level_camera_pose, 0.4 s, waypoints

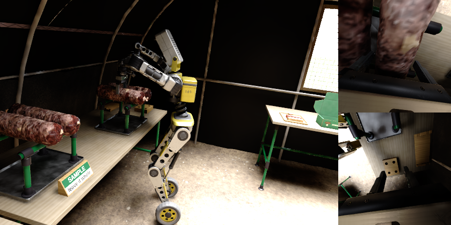R -270 327 2193, 0 100 -1, -96 0 26, 49. L -314 441 1809, -1 100 0, -26 0 -97, 108. Base. Camera 732, 3 30 95, 99 -11 0
R432582798500600499404500526049 L421610702499600500474500403108 B500500500

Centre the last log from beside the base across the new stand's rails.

L429583695499600500474500403108
